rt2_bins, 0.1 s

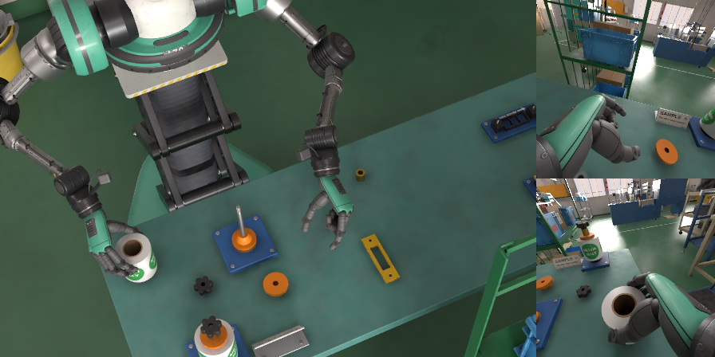R 497 -265 74, 32 59 -75, 88 -48 0, 78, tips 15 -2 124, 21 90 125, 4 92 125, -12 89 121, -27 87 109. L 665 132 123, 34 -62 -70, -88 -47 0, 42, tips 15 -8 124, 15 -86 126, 6 -44 74, -10 -40 66, -22 -39 60. Base. Camera 1584 -262 1813, -54 17 -82, 39 92 -7

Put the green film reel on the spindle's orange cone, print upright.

0 128 128 131 128 128 128 89 128 128 128 128 128 128 128 128 128 128 128 128 128 128 128 128 128 128 128 128 128 144 128 128 128 128 128 128 128 128 128 128 128 128 128 128 128 128 128 128
